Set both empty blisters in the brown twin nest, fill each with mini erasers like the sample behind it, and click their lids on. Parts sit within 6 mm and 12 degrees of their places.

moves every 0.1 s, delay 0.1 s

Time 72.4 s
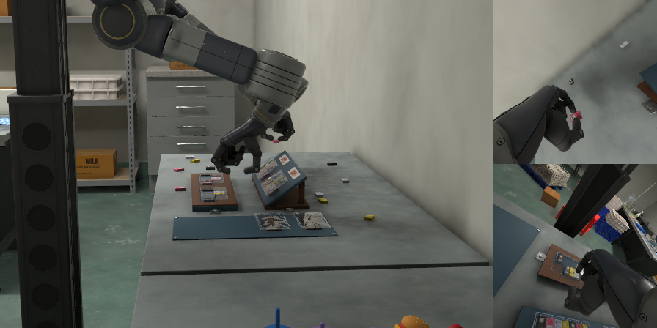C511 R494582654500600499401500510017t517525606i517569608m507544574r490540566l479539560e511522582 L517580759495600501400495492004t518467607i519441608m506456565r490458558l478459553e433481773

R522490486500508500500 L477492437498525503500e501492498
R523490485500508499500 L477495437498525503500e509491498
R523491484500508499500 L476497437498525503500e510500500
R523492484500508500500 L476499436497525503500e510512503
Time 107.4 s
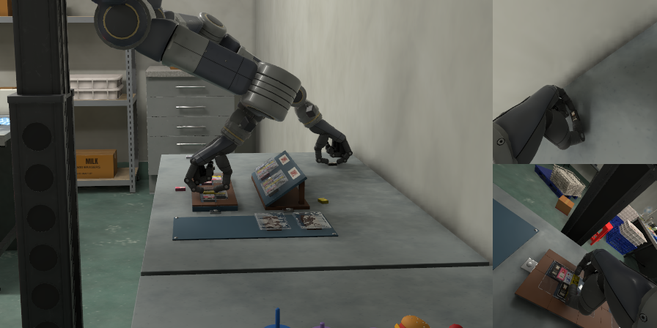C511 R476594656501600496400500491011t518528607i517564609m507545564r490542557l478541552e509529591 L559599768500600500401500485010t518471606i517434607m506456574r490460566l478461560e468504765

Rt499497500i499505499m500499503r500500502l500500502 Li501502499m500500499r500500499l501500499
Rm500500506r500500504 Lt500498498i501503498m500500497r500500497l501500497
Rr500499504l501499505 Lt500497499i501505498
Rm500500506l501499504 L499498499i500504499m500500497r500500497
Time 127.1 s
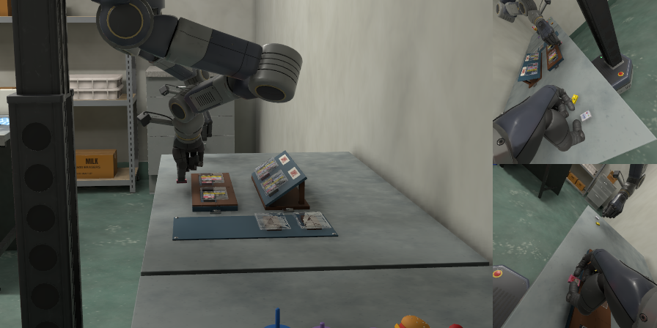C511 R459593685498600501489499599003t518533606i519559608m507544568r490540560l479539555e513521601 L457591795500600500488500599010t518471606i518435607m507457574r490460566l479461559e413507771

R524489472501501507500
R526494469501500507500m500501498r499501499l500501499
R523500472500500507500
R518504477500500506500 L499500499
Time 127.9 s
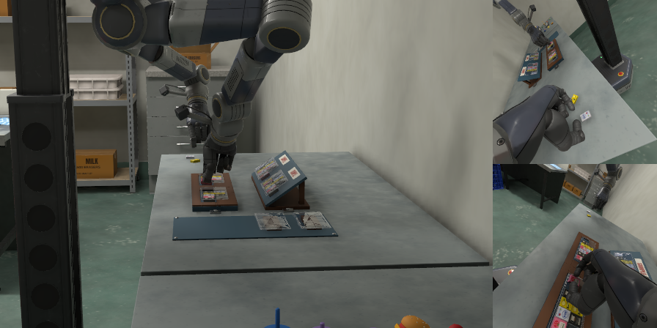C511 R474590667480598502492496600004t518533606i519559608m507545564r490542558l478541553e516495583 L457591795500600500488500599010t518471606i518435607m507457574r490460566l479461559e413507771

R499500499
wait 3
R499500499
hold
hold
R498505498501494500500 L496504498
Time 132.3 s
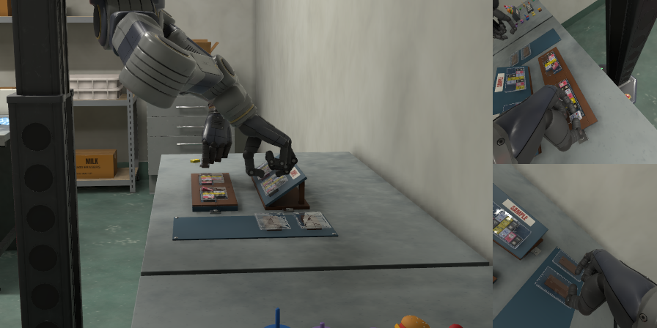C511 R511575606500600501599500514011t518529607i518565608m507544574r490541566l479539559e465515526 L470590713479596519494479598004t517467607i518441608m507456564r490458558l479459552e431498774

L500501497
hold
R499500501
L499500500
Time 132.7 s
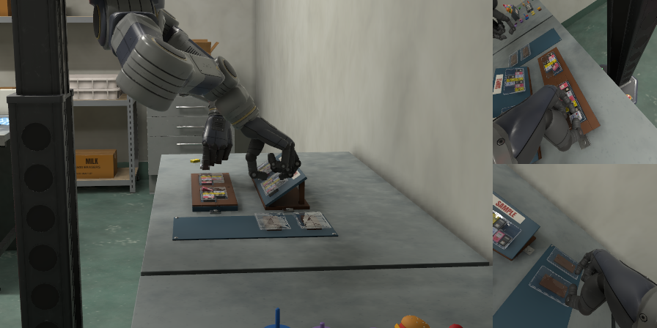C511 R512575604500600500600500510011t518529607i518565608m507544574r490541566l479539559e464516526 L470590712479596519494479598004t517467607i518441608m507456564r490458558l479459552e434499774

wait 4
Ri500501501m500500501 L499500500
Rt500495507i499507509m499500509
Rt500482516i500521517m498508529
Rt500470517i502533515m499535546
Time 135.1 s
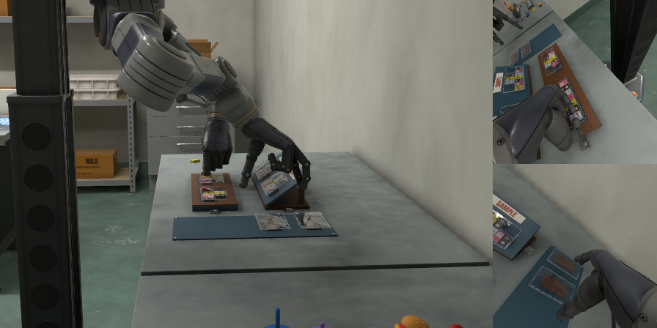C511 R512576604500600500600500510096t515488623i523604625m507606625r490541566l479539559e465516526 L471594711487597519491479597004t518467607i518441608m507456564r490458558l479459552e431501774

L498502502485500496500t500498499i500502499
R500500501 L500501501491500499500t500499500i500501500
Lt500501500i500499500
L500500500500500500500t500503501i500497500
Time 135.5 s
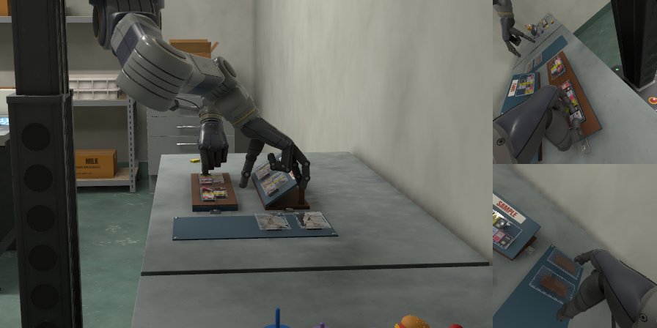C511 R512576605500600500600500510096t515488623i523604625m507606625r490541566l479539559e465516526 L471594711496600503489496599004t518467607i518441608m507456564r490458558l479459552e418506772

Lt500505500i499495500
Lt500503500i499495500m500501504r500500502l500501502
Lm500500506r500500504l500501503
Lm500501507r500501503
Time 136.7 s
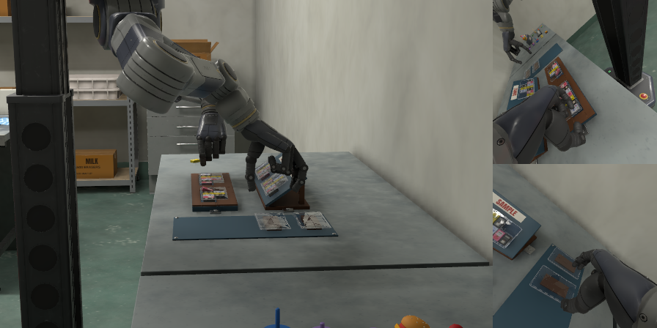C511 R512577605500600500600500510069t515505624i523588625m507590625r490541566l479539559e465517526 L469589721496600503503497600016t518475607i517431608m507457574r490459564l478460558e414502772

R499509500m500498500 L490496558498523499500e504492501
R499509500e500503500 L490498559499523499500r500501501e508493502
R499510500e499505501 L491500559500523499500l500501501e512495503
R499510500e499506502 L490502558500523500500e515498503
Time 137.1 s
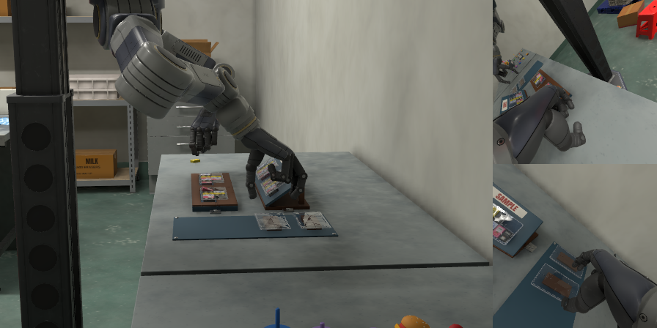C511 R512581605500600500600500510066t515506624i523588625m507588625r490541566l479539559e464519526 L465587746498600501535499594016t518475607i517431608m507457574r490459566l479460559e414498772

R499509500e500503500 L490504555500522500500e516500503
R499508499e498504501 L491506549500520500500e515501503
R499506499 L493507539500516500500e515503502
R499504499 L495507527500512499500
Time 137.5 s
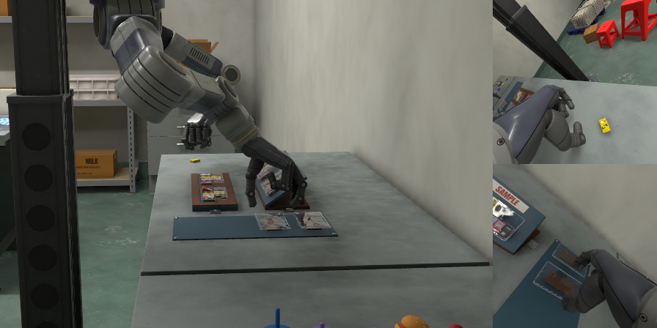C511 R512586605500600500600500510066t515506624i523588625m507588625r490541566l479539559e463521527 L461589770499600500563500578016t518475607i517431608m507457574r490460566l478461560e420498773

L497506516501508499500
R499501499 L498503506
hold
hold
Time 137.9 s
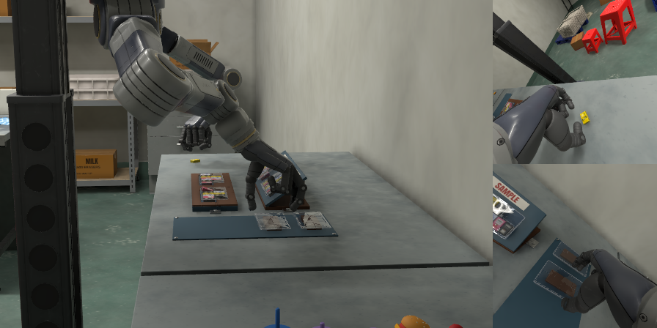C511 R512587605500600500600500510066t515506624i523588625m507588625r490541566l479539559e463522527 L460591778500600500572500569016t518475607i517431608m507457574r490460566l478461560e423499774

hold
R500499500 L497507501
L495514503
L496515502
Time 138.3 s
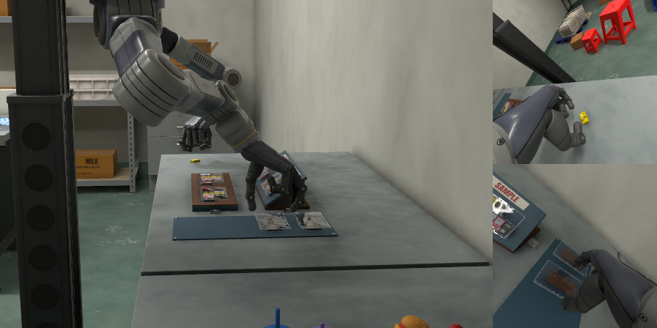C511 R512587605500600500600500510066t515506624i523588625m507588625r490541566l479539559e463522527 L460593778500600500572500569016t518475607i517431608m507457574r490460566l478461560e423500774

L498512501
R499500499 L499508500
L499505499t500495500i500505500
hold
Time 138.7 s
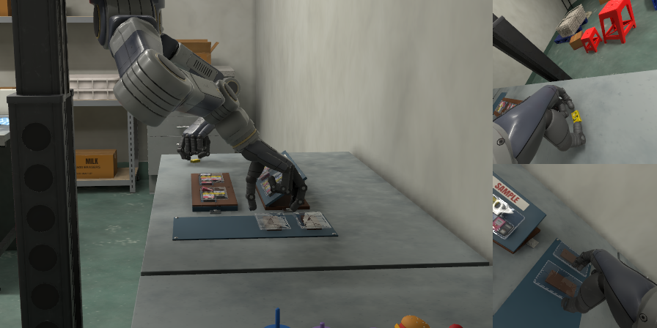C511 R512587605500600500600500510066t515506624i523588625m507588625r490541566l479539559e463522527 L459598779500600500572500569016t518475607i517431608m507457574r490460566l478461560e423504773

Li500506500
Li501505500
Lt500501499i501502499
Lt500498498i501504498m500500497r500499498l501499498
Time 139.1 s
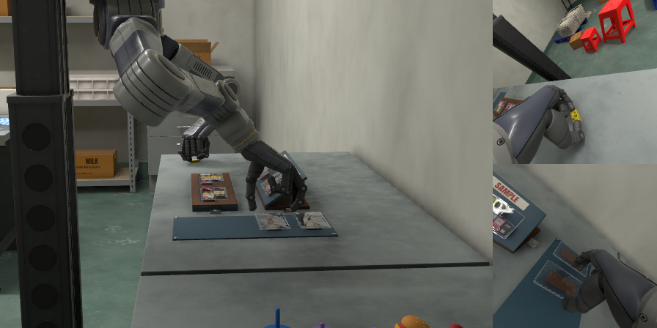C511 R512587605500600500600500510066t515506624i523588625m507588625r490541566l479539559e463522527 L459599779500600500572500569010t517472607i517436609m507457574r490460566l478461560e423504773

L499499500r500500497
L499494500t500495498i500504498m500500497l501499497e502494501
L500489498m500500497r500500497
L501488490501501501500m500500497r500500497l500500498
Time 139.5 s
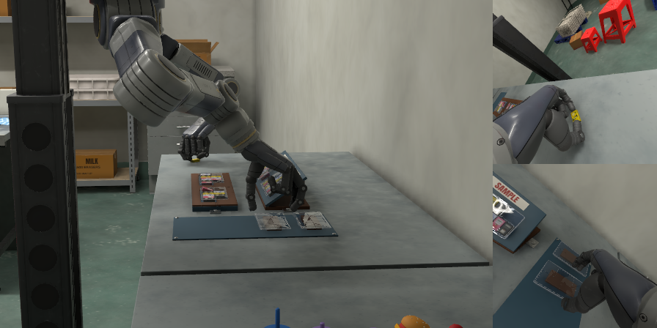C511 R512587605500600500600500510066t515506624i523588625m507588625r490541566l479539559e463522527 L459598779500600500572500569010t518472607i518436608m507457571r490460564l479460558e423503774

L501489481501503501500i501505498m500500497r500500497l500500498
L503489470502506501500m500500497r500500497l500500498
L505489459502508502500e507488502
L507489448503509503500m500500497r500499498l500499498e516490502
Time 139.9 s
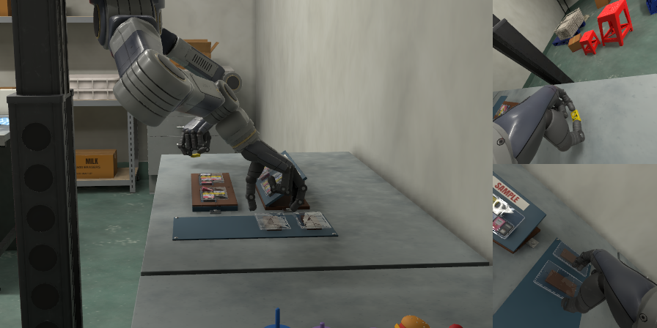C511 R512587605500600500600500510066t515506624i523588625m507588625r490541566l479539559e463522527 L460593771499600502576499565010t518472607i518436608m507457568r490460560l479460555e422499774

L508490439503510504500e523496502
L509491435503511504500e532502501
L508494435503512503500t500497498m500499499r499499499l500499499e540506499
L508495438502511503500e547511495
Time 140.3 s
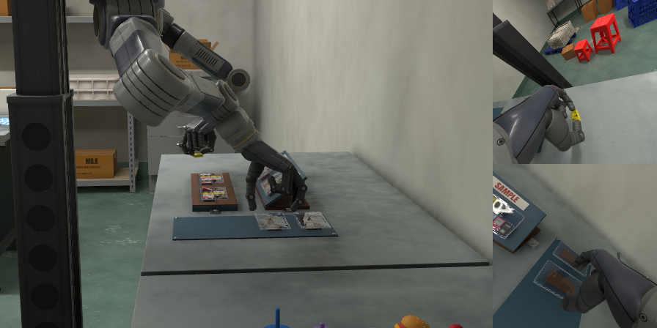C511 R512587605500600500600500510066t515506624i523588625m507588625r490541566l479539559e463522527 L463589746494600508585501553010t518471607i518436608m507457565r490459558l479459553e433497774

L507496442502510504500e552516490
L506498446502509504500e552517486
L506498451502508503500e550517481
L506499455501507503500e546516478
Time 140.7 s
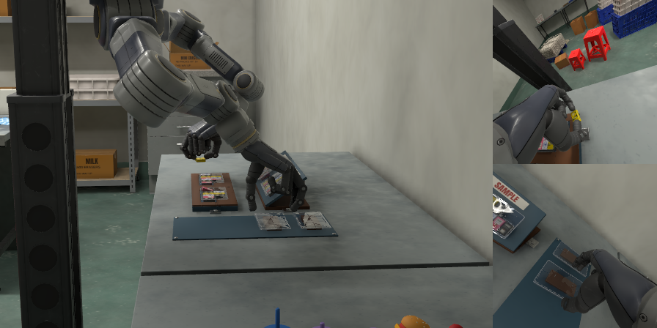C511 R512587605500600500600500510066t515506624i523588625m507588625r490541566l479539559e463522527 L467587720490599513592504538010t518471607i518436608m507456564r490458558l478458552e455503770

L505500457501507503500
L505500459501507503500
L505500460501507503500
L505501461501507502500e536513465
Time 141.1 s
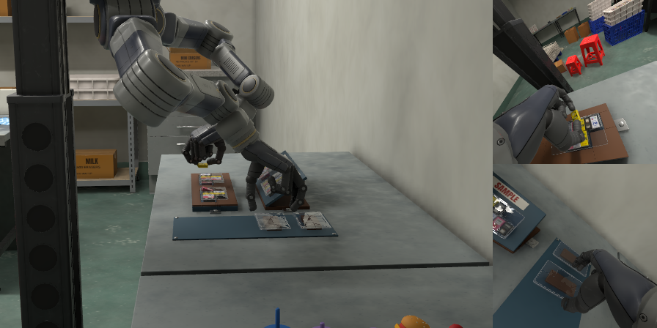C511 R512587605500600500600500510066t515506624i523588625m507588625r490541566l479539559e463522527 L470587701487598517596508527010t518472607i518436608m507456564r490458558l478458552e475511759

L504502462501507502500e533512462
L504503462501506503500e529511461
L504503463501506503500
L504504468501505502500
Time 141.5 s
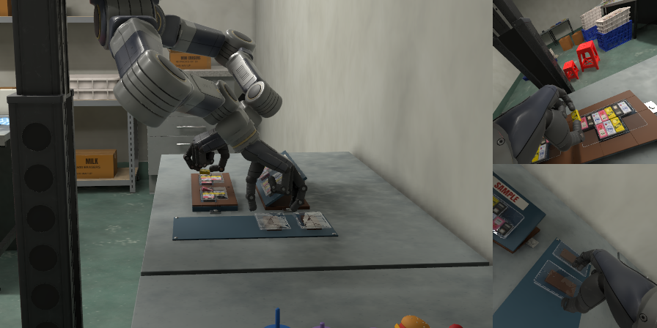C511 R512587604500600500600500510066t515506624i523588625m507588625r490541566l479539559e463522527 L472588683485597521598512517010t518472607i518436608m507456564r490458558l478458552e490516742

L503504474500505502500
L502504481
L501503488500502501500
L500501495
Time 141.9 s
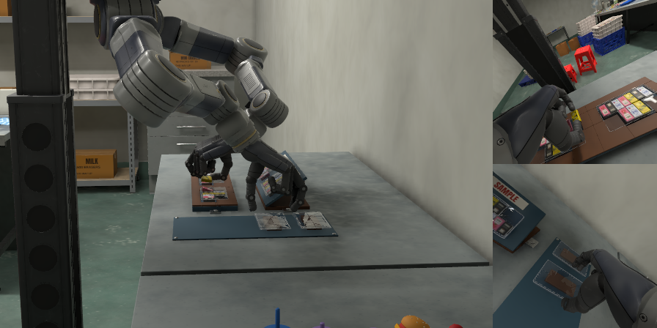C511 R512587604500600500600500510066t515506624i523588625m507588625r490541566l479539559e463522527 L474590671483596523598515511010t518472607i518436608m507456564r490458558l478458552e497521728

L499500499
hold
hold
hold
hold
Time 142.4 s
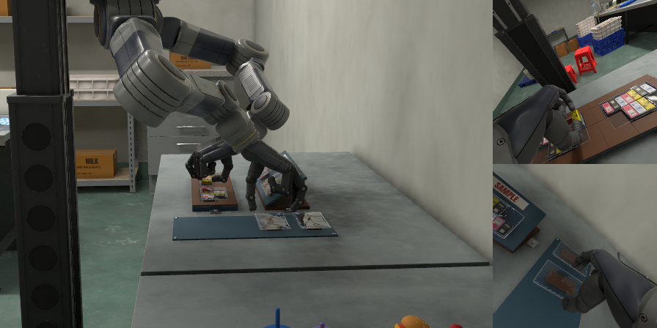C511 R512587604500600500600500510066t515506624i523588625m507588625r490541566l479539559e463522527 L474590669482596523598516510010t518472607i518436608m507456564r490458558l478458552e497522726

L500499501
hold
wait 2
R499502502 L499505501
R499506504 L499509501500501500500e501501496
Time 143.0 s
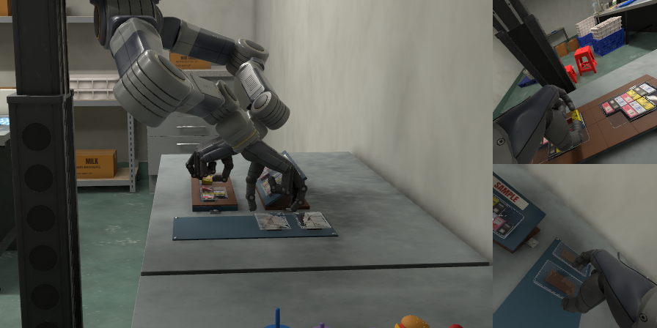C511 R512587604500600500600500510066t515506624i523588625m507588625r490541566l479539559e463522527 L474590670482596523598516510010t518472607i518436608m507456564r490458558l478458552e497521726

R498509505 L499507500m500500501r500499500
R498510505500501500500 L500503500
R499509504 L500502500500500499500
R499508502 L501501500500500497500l501501501
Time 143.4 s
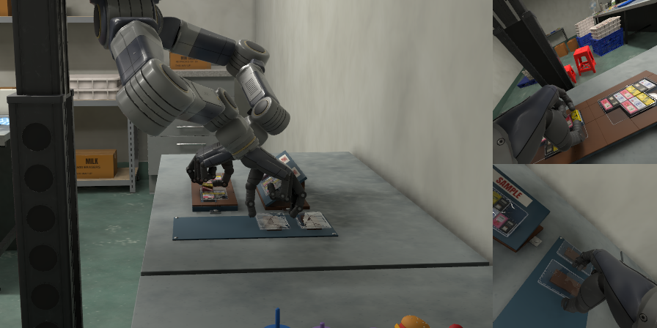C511 R512591606500600500600500509066t515506624i523588625m507588625r490541566l479539559e464526529 L475593669483596524598516509010t518472607i518436608m507456565r490458558l478458552e498522725

R499508501 L500500499499500490500
R499506500 L498501498498500485500
R499504500 L498502500491499489500
Rt500505500i500496500m500496500 L498502502485499495500t500498499i500504498
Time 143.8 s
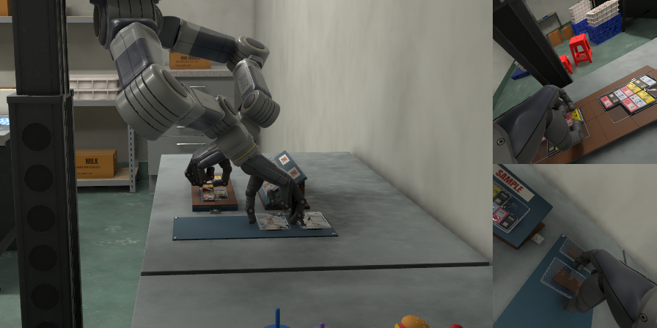C511 R512594606500600500600500509066t515506624i523588625m507588625r490541566l479539559e463528530 L475594669497598521600501508010t518471607i518436608m507456565r490458558l479459553e498520727

R499501501i500495500m500495500 L499501503489500499500t500499500i500501500e490501520
Rt500505500m500495500 Lt500501500i500499500
Rt500501500i500495500m500495500 L499500500499500500500t500502500i500498500
Rt500502500i500499500m500499500 Lt500504500i500496500
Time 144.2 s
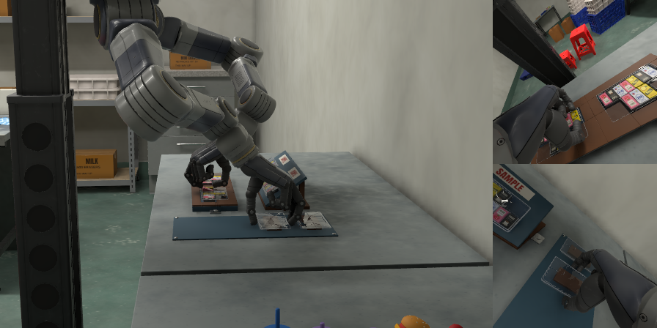C511 R512595607500600500600500509060t515509624i523584625m507584625r490541566l479539559e463528530 L475594669499600508600500509011t518472607i518435608m507456565r490458558l479459553e494520735

Rt501507500i500498500m500498500r500500498l500500499 Lt499503500i499495500m500501503r500500502l500500502
Ri500499500r500500497l500500497 Lm500501505r500500503l500500503
Ri500498500 Li500499499m500500506r500502506
R500499500t500507500i500497500m500497500r500500497 L499499500m500500506l500500503
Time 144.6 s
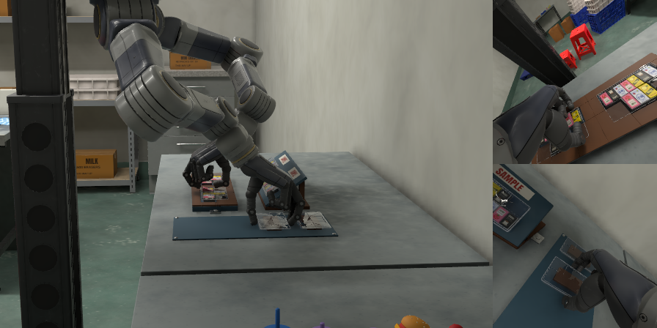C511 R512595607500600500600500509058t515510624i523584626m507584625r490541564l479539558e463528530 L475594669500600507600500509016t517475607i517430608m507457569r490458560l478459555e494520735

R500492501r500500497l501501498 L499495500
R498485503t500506500l501501498 L500490502r500500502
R493484511e509500503 L503486507r500500502l500500501
R486486521r500501498l500501498e515510511 L506482512
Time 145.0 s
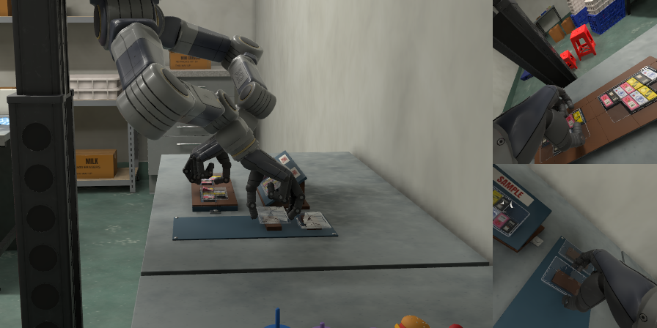C511 R511591607500600500600500509058t515510624i524584626m507584626r490541561l479540555e464527529 L475592669499600508600500509016t517475607i517431608m507457574r490460565l478459558e494519735

R480487533e520526522 L510478520499500500500l500501501
R475489541e525537534 L514474528498501500500
R473491545 L518473535l501501501
R473494545 L521475539499500500500e482479527
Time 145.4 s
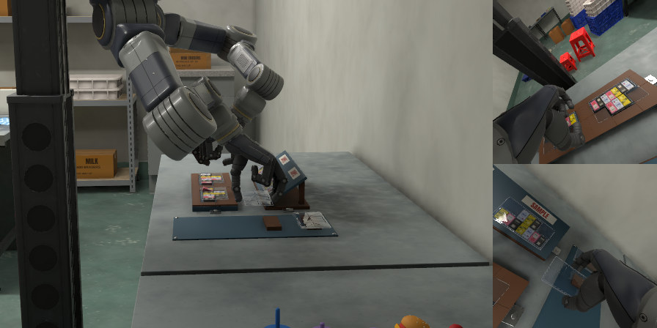C511 R502586623500600500600500509058t515510624i524584626m507584626r490541559l479541553e472537539 L481581679500600506600500508016t517475607i517431608m507457574r490460566l478460559e490513744

R473497542 L523477541499500500500e481479525
R474499540 L523479542499500500500e480480523
R477500537 L523482543499501500500e482483518
R478501534 L524485543499501500500e485482514
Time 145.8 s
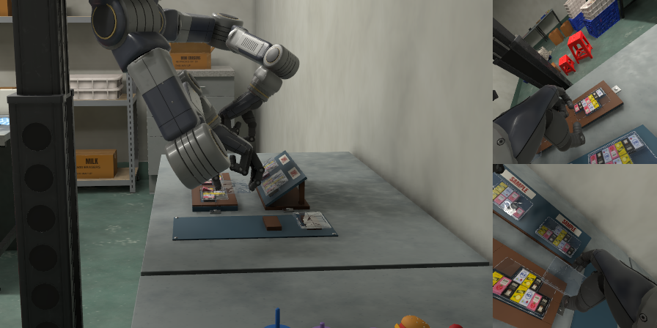C511 R491584641500600500600501509058t515510624i524584626m507583626r490541559l479541553e477555562 L491571698500600503600500508016t517475607i517431608m507457574r490460566l479461559e481503755

R480503530 L525488543499500500500
R482504527501499499500 L525491543499500500500e491479506
R485504524 L522495539e494481504
R487504519 L518498532500501499500e498493501
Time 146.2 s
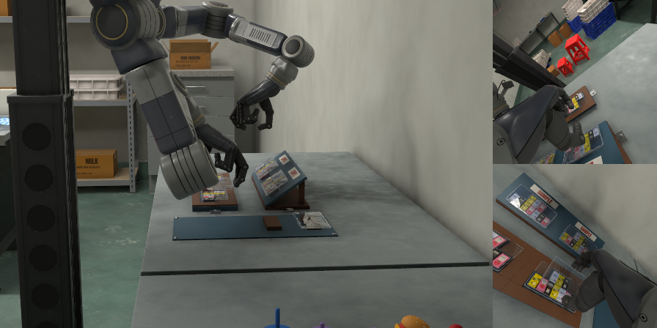C511 R482586655500600500600500509058t515510624i524584626m507583626r490541559l479541553e472564580 L503567718499600501600501508016t517475607i517431608m507457574r490460566l479461559e475495761

R490505514 L513501522e497500502
R493505510 L508503514500500499500e500502500
R496502505 L503502506
hold
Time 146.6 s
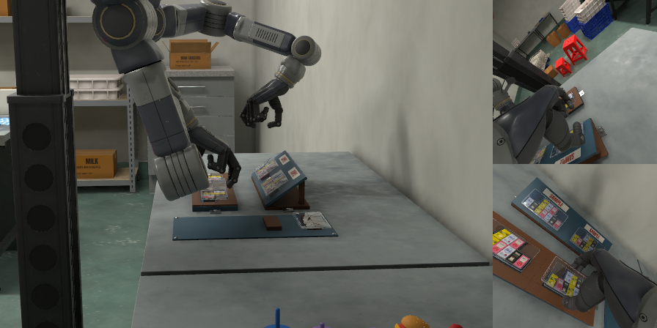C511 R479588661500600500600500510058t515510624i524584626m507583626r490541559l479541553e467567587 L508567727500600500600500507016t517475607i517431608m507457574r490460566l479461559e474494762

hold
hold
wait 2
L499499498
L499499497
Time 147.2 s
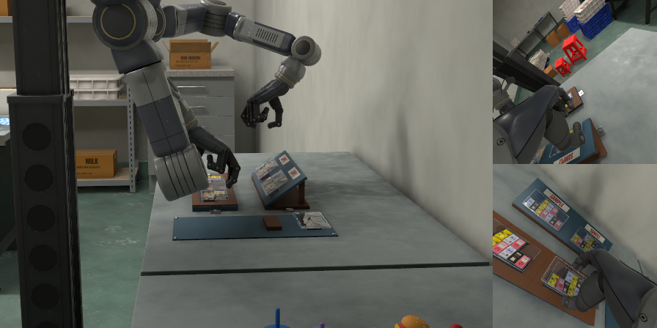C511 R478588661500600500600500510058t515510624i524584626m507583626r490541559l479541553e467567587 L508567727500600500600500507016t517475607i517431608m507457574r490460566l479461559e474494762

hold
hold
hold
R501496497 L493496488500492500500t500497500i500503500
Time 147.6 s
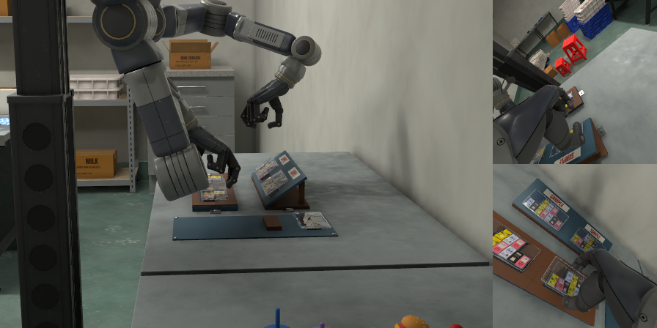C511 R478588661500600500600500510058t515510624i524584626m507583626r490541559l479541553e467567587 L508567726500600500600500507016t517475607i517431608m507457574r490460566l479461559e474494761

R502492493 L487494475500483500500t500497499i500502499r500500499
R503491490 L480497462500474500500t500498500i500502500r501500500e491504506
R504492489 L475501453500468500500t500499499r500500499e487505508
R505492487 L472506445500463500500t500499500r500500501e483510509
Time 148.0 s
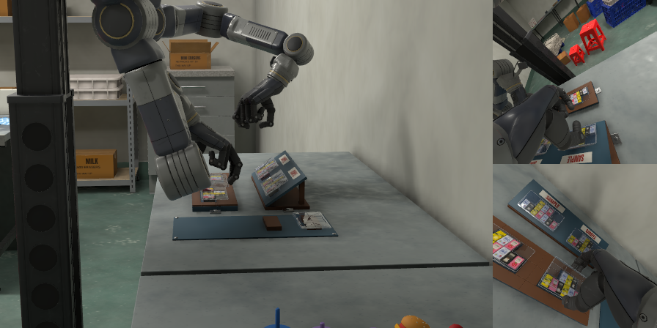C511 R480585658500600500600500510058t515510624i524584626m507583626r490541559l479541553e468566586 L502566714500600501593499537012t517473606i517433607m507457574r490460566l479461559e471495763

R506492485 L470511441500459500500i500502499r500500499e481514510
R507493484 L470515441499457500500t500501500i500500501r500500501e483511508
R508494482 L471518443499459499500t500501500i500501500
R509494480499500500500 L474519449499463499500
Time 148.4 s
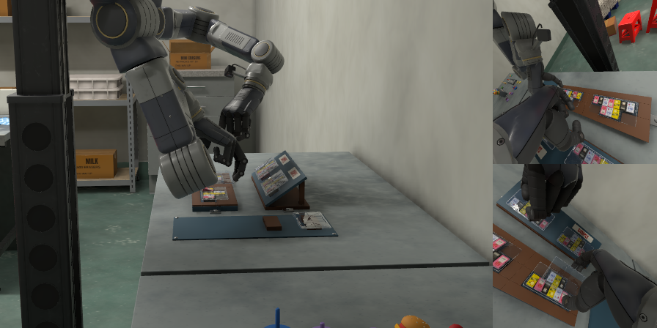C511 R483582651500600500600500510058t515510624i524584626m507583626r490541559l479541553e471564580 L489572689500600502554499584012t517472606i517434608m507457574r490460566l479461559e464499767

R510495478 L478519456499467500500
R512497473 L483518466499474500500e512499495
R514498469 L487516474499480499500
R514500468 L490514481499485499500r500500499
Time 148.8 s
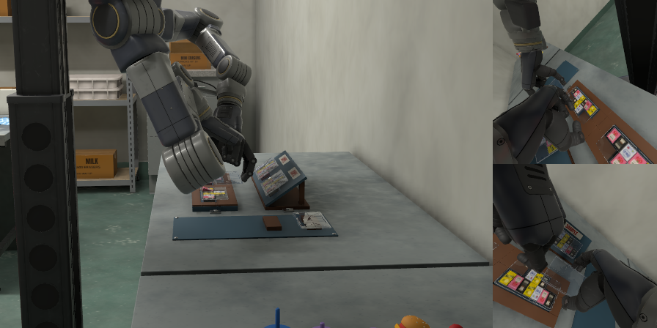C511 R489580641500600500600500510058t515510624i524584626m507583626r490541559l479541553e475559569 L481580672499600501512499599012t517473606i517434608m507457574r490460567l479461559e466501766

R513502470 L491511486499489500500
R511503474 L493509491499491500500
R509505480 L495508493500492499500e499516499
R506505486 L497506495500494499500e498514499
